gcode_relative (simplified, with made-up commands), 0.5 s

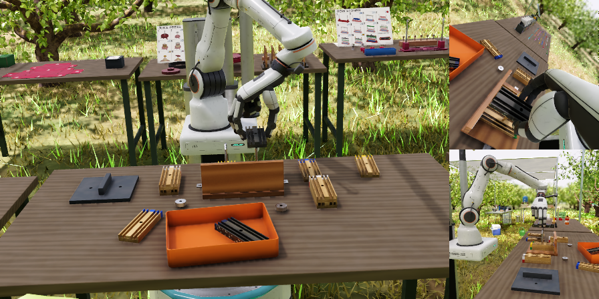R 521 165 168, 0 0 -100, 2 -100 0, 51, tips 21 32 176, 34 104 178, 9 104 177, -14 60 79, -31 60 72. Base. Camera 2033 118 667, -94 -3 -34, -2 100 -5

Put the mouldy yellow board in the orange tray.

G91 G1 X38.4 Y-16.2 Z9.5 A-0.1 B0.1 C5.3 S35.7
